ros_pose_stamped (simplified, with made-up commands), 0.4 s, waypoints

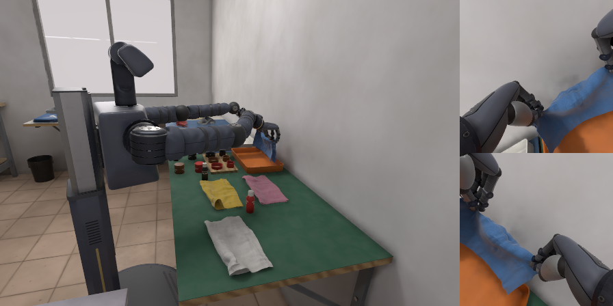R 791 34 161, 39 -7 -92, 91 -8 40, 0, tips 12 45 122, 21 45 124, 2 52 126, -12 47 122, -28 49 109. L 842 210 173, 37 -15 -92, -88 27 -40, 0, tips 15 -42 125, 22 -52 126, 3 -49 125, -13 -47 122, -28 -49 109. Base. Camera -88 -931 522, 50 80 -33, 85 -52 3
right_pose: {position: {x: 0.7912, y: 0.0336, z: 0.1613}, orientation: {x: 0.723, y: 0.660, z: 0.124, w: 0.161}}
right_gripper: {position: 0.0000}
right_thumb: {thumb_x: 0.0125, thumb_y: 0.0454, thumb_z: 0.1218}
right_index: {index_x: 0.0212, index_y: 0.0447, index_z: 0.1237}
right_middle: {middle_x: 0.0016, middle_y: 0.0522, middle_z: 0.1263}
right_ring: {ring_x: -0.0122, ring_y: 0.0466, ring_z: 0.1218}
right_little: {little_x: -0.0279, little_y: 0.0494, little_z: 0.1092}
left_pose: {position: {x: 0.8419, y: 0.2096, z: 0.1734}, orientation: {x: -0.579, y: 0.789, z: -0.175, w: 0.108}}
left_gripper: {position: 0.0000}
left_thumb: {thumb_x: 0.0151, thumb_y: -0.0418, thumb_z: 0.1245}
left_index: {index_x: 0.0222, index_y: -0.0519, index_z: 0.1262}
left_middle: {middle_x: 0.0027, middle_y: -0.0487, middle_z: 0.1255}
left_ring: {ring_x: -0.0125, ring_y: -0.0471, ring_z: 0.1219}
left_little: {little_x: -0.0276, little_y: -0.0491, little_z: 0.1093}
base: {forward: 0.0000, left: 0.0000, turn_left: 0.000}

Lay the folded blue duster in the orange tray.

right_pose: {position: {x: 0.7738, y: 0.0377, z: 0.1294}, orientation: {x: 0.731, y: 0.660, z: 0.110, w: 0.136}}
right_gripper: {position: 0.0001}
right_thumb: {thumb_x: 0.0211, thumb_y: 0.0799, thumb_z: 0.0984}
right_index: {index_x: 0.0177, index_y: 0.0239, index_z: 0.1111}
right_middle: {middle_x: 0.0055, middle_y: 0.0363, middle_z: 0.1179}
right_ring: {ring_x: -0.0122, ring_y: 0.0465, ring_z: 0.1218}
right_little: {little_x: -0.0278, little_y: 0.0494, little_z: 0.1092}
left_pose: {position: {x: 0.8340, y: 0.2131, z: 0.1387}, orientation: {x: -0.580, y: 0.792, z: -0.164, w: 0.100}}
left_thumb: {thumb_x: 0.0215, thumb_y: -0.0861, thumb_z: 0.0959}
left_index: {index_x: 0.0175, index_y: -0.0236, index_z: 0.1111}
left_middle: {middle_x: 0.0055, middle_y: -0.0359, middle_z: 0.1179}
left_ring: {ring_x: -0.0125, ring_y: -0.0470, ring_z: 0.1219}
left_little: {little_x: -0.0270, little_y: -0.0494, little_z: 0.1092}
